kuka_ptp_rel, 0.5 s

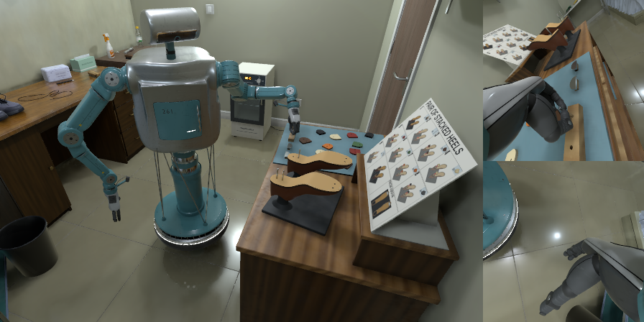R joints 31 51 -116 77 -15 -32 113, 108 -384 426, -49 -14 -86, 86 4 -50, 96, tips 15 -12 123, 21 106 124, 4 106 125. L joints -43 14 79 105 94 -76 -63, 105 578 782, 11 0 -99, -99 0 -11, 0, tips 17 -36 106, 19 -53 107, 7 -43 68. Torso joints 220. Base. Camera 1329 40 1476, -82 17 -55, 20 98 1

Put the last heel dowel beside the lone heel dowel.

R: PTP_REL {A1 0.03, A2 -0.01, A3 -0.02, A4 0.00, A5 0.06, A6 0.00, A7 -0.04}
L: PTP_REL {A1 -4.41, A2 2.62, A3 6.33, A4 6.34, A5 4.10, A6 -2.91, A7 8.42}
